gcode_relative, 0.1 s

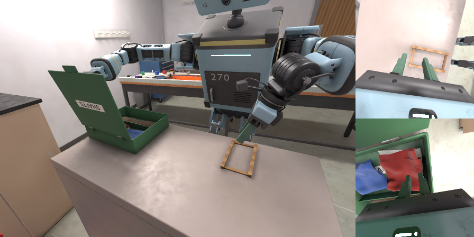R 484 -526 71, 0 5 -100, -1 -100 -5, 20. L 486 129 151, -1 -42 -91, -100 1 0, 41. Base. Camera 943 169 420, -78 -45 -44, -48 88 -5

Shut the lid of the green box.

T1 G91 G1 X-0.1 Y-0.7 Z4.5 A-0.6 B0.1 C0.0 S19.5
